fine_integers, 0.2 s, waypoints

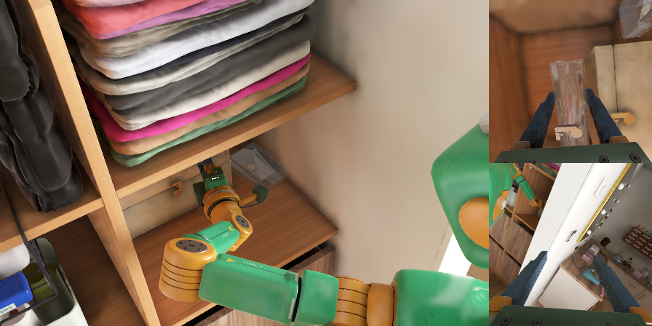R 290 -292 1292, 39 90 -18, 87 -29 40, 80. L 442 501 1189, 85 52 -2, -2 0 -100, 51. Camera -284 208 1891, 70 19 -69, 22 -98 -5
29034,-29174,129249,-14819,-15055,-16396,8000,44177,50114,118876,-14313,8096,-7869,5144

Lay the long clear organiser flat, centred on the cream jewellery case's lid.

29027,-29170,129252,-14812,-15056,-16409,8000,44250,50142,118788,-14284,8102,-7858,4671
